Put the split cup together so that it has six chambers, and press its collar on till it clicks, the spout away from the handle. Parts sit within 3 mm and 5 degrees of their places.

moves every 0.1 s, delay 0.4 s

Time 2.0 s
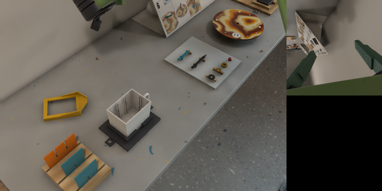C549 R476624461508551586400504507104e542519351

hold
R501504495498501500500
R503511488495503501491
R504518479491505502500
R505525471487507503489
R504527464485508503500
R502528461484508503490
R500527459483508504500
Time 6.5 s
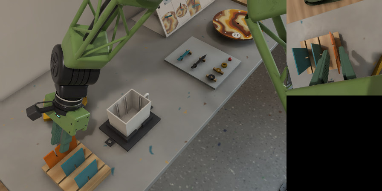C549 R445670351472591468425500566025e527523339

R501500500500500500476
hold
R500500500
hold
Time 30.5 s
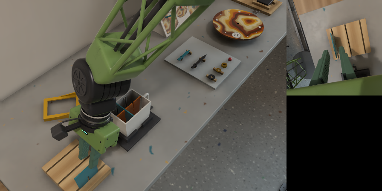C549 R466664338479595476426500567025e543511326

R500512500
R500515501
R500514501
R500511500
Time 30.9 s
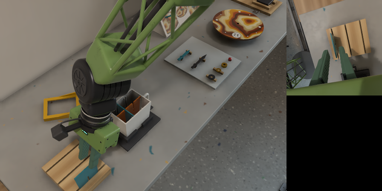C549 R466664338479595476425500566025e543511326

R500508500
R500504500
hold
hold
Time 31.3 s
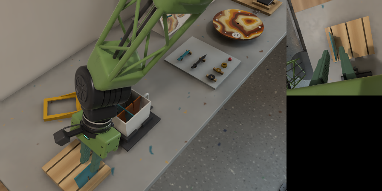C549 R466670338479595476425500566025e539514328

R500499500500500500476
hold
hold
hold
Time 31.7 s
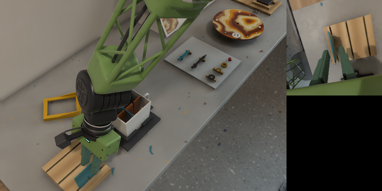C549 R466672338479595476425500566025e537515328

hold
hold
hold
hold
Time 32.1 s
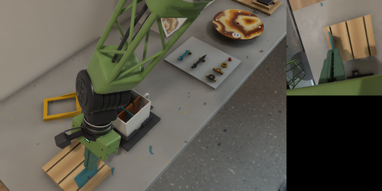C549 R466672338479595476425500566003e537515328

R500493500
R500484500
R501472500500503500500
R501466500500507500500
R501467500500512500500
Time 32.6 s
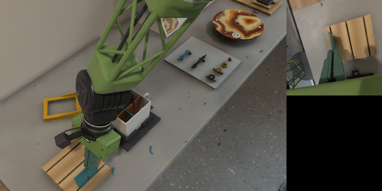C549 R466672338479595476425500566002e537515328

R502473501500516500500
R504477505500518500500
R507478510500518500500
R509483514500518500500
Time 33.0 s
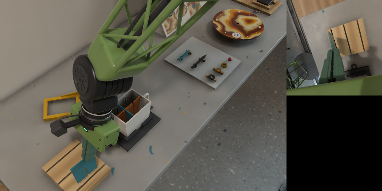C549 R466659338477595478430500572002e546510324

R510487517500518500500
R512491519500518500500
R512494521500518500500
R512497521500518500500
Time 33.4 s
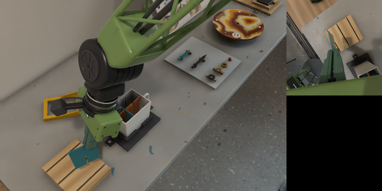C549 R468649341472595484452500588002e557504320

R512499522500518500500
R513500522501518500500
R513500521501518499500
R512500521500518499500
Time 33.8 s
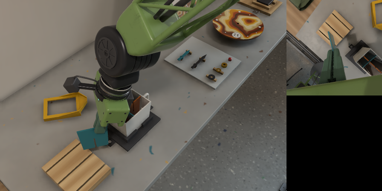C549 R473645348468594491474500597002e564502319

R512500522500518500500
R512500521500518500500
R513500521501518500500
R512501522501518500500
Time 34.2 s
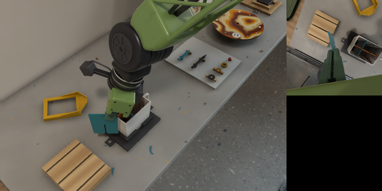C549 R479645359468595501505500600002e568501320

R512500521500518500500
R512500522500518499500
R512501522500518499500
R512503523501518500500
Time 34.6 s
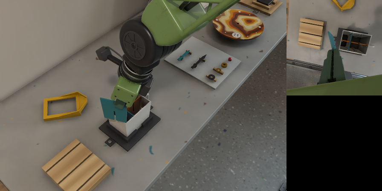C549 R485645368469595510532500595002e571500321

R513504524501516500500
R512507520500510500500
R508510515500504500500
R505507508
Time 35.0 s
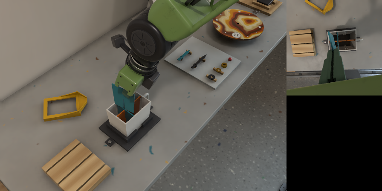C549 R490646378473595518556500583002e572500323

hold
R500500500
hold
hold
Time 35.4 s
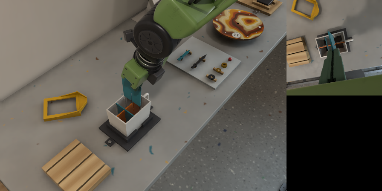C549 R494649386475595521566500575002e571501327

hold
R500504500
R500509499
R500512500
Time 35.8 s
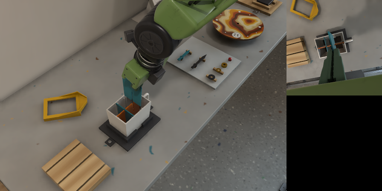C549 R494649386476595521566500575002e570501328

R500513500
R500517500
R500521500
R500523500
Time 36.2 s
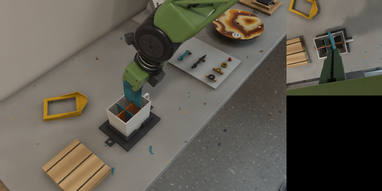C549 R494652386475595521566500575002e569502328

R500523500
R500521500
R500520500
R500515500
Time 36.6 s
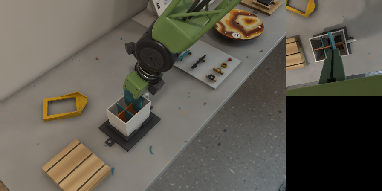C549 R494660386475595521566500575002e564504332

R500510499
R500505499
hold
R500500500
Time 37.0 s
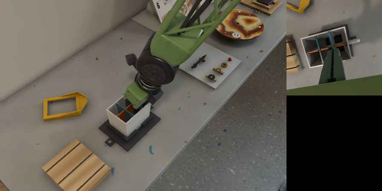C549 R494669386475595521566500575002e557508338

hold
R500500500500500500514
R500500500500500500508
hold
hold
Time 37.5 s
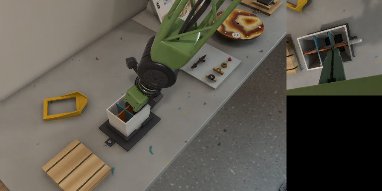C549 R494671386475595521566500575002e554509339

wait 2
R500490500
R499479501500499499500
R493469502499498497500
R483467504497496495500
